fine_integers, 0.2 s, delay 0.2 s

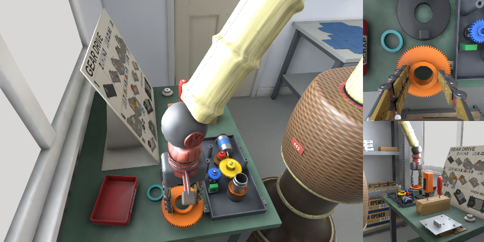R 622 127 72, -1 0 -100, -100 4 1, 56. Base. Camera 685 394 617, -15 -71 -69, -98 19 2
62173,12653,7154,21692,-22648,-73,5601,0,0,0

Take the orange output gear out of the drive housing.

62785,12738,3609,21762,-22714,22,4643,-2,2,1
